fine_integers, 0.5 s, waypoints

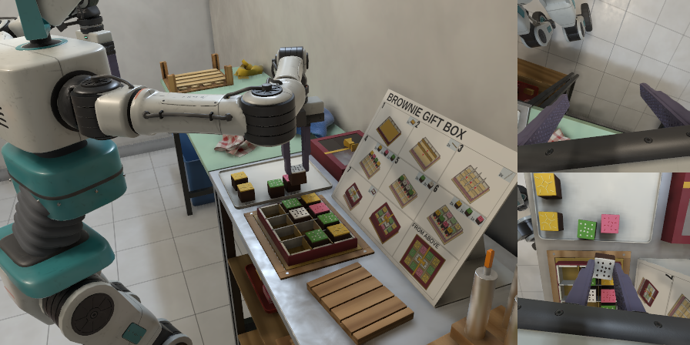R 448 -354 106, 1 0 -100, 81 -58 0, 33. L 330 290 237, 0 0 -100, 0 100 0, 128. Base. Camera -307 -999 620, 62 64 -47, 69 -72 -8
44792,-35371,10612,27947,14318,116,3287,32974,29036,23671,-4,-31393,45,12800,0,0,0

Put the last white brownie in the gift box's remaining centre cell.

36106,-44987,9551,27051,16006,-35,3257,32996,29064,23664,-3,-31399,25,12800,-4,0,0
